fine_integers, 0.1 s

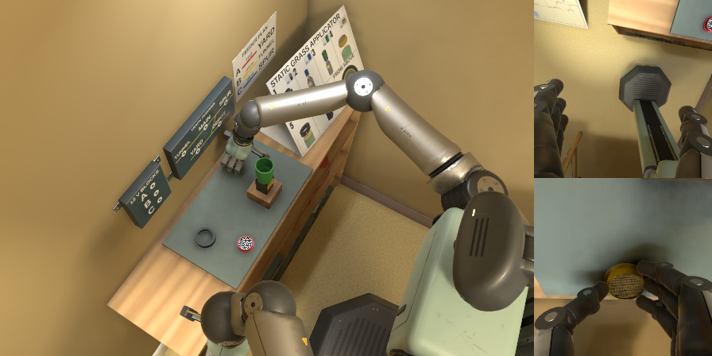R 713 -261 37, 23 0 -97, -3 100 -1, 38, tips 0 -25 144, 23 24 146, 0 30 147, -23 22 145. L 409 261 346, 0 0 -100, 0 -100 0, 126, tips 0 76 145, 23 -74 147, 0 -74 147, -23 -74 147. Base. Camera 300 349 1234, 21 -43 -88, -90 -44 0
71337,-26093,3656,-468,29119,-55,3825,0,-2545,14391,2303,2442,14564,0,3050,14684,-2303,2189,14518,40894,26149,34574,31411,17,-25,12610,0,7572,14487,2303,-7407,14654,0,-7407,14654,-2303,-7407,14654,0,0,0

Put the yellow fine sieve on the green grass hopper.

71321,-26046,4950,-477,29209,-110,2325,0,-1445,14091,2303,1913,14478,0,1550,14384,-2303,1734,14491,40903,26145,34572,31413,16,-24,12610,0,7572,14487,2303,-7407,14654,0,-7407,14654,-2303,-7407,14654,0,15,2
